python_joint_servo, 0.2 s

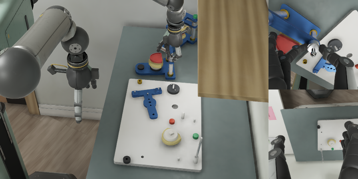R joints 131 37 -104 139 -72 30 103, 350 -134 379, 0 0 -100, 0 100 0, 126, tips 0 -75 145, 23 74 147, 0 74 147, -23 74 147. L joints 93 36 -126 56 -62 20 -120, 638 415 130, 0 1 -100, 59 -81 -1, 20, tips 0 20 144, 23 -82 144, 0 -18 146, -23 -79 145. Torso joints 896. Base. Camera 585 -939 1223, -6 72 -70, 100 9 0
right.servo_j([2.290, 0.640, -1.821, 2.423, -1.256, 0.517, 1.794])
right.gripper.move(0.126)
right.move_thumb(0.000, -0.075, 0.145)
right.move_index(0.023, 0.074, 0.147)
right.move_middle(0.000, 0.074, 0.147)
right.move_ring(-0.023, 0.074, 0.147)
left.servo_j([1.630, 0.629, -2.203, 0.974, -1.086, 0.356, -2.092])
left.gripper.move(0.020)
left.move_thumb(0.000, 0.020, 0.144)
left.move_index(0.023, -0.082, 0.144)
left.move_middle(0.000, -0.018, 0.146)
left.move_ring(-0.023, -0.079, 0.145)
torso.move(0.896)
base.move(0.000, 0.000, 0.000)

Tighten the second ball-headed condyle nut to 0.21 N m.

right.servo_j([2.290, 0.640, -1.821, 2.422, -1.257, 0.516, 1.793])
left.servo_j([1.630, 0.628, -2.202, 0.973, -1.087, 0.357, -2.090])
left.gripper.move(0.006)
left.move_thumb(0.000, 0.009, 0.140)
left.move_middle(0.000, 0.001, 0.139)
